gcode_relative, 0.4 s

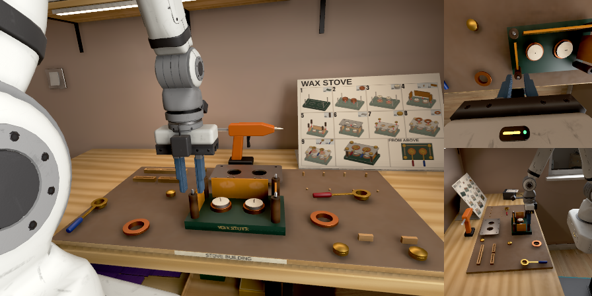R 421 23 102, 1 0 -100, 14 -99 0, 25. Base. Camera -13 -204 329, 90 33 -30, 32 -94 -6

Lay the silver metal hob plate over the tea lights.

G91 G1 X48.5 Y-9.2 Z45.5 A-0.1 B0.3 C0.0 S51.8
